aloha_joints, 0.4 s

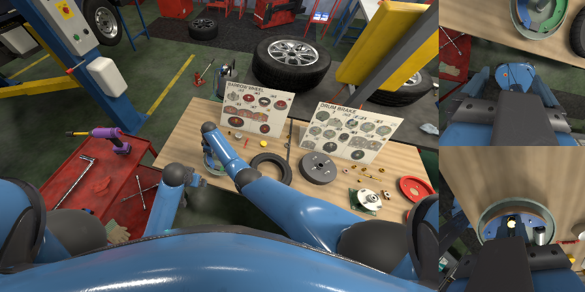R joints -31 35 51 0 -86 -43, 553 66 85, -1 0 -100, 96 -28 -1, 17. L joints -20 -17 142 0 -109 9, 333 123 220, 25 -9 -96, -19 -98 4, 94. Torso joints 840. Base. Camera 99 2 892, 53 2 -85, 3 -100 0
[-0.348, -0.302, 2.470, 0.003, -1.902, 0.163, 1.00, -0.535, 0.612, 0.885, 0.006, -1.506, -0.755, 0.18, 0.840, 0.000, 0.000, 0.000]

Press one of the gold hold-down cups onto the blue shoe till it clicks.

[-0.340, -0.295, 2.463, 0.006, -1.904, 0.157, 1.00, -0.534, 0.632, 0.813, 0.006, -1.454, -0.756, 0.00, 0.840, 0.000, 0.000, 0.000]
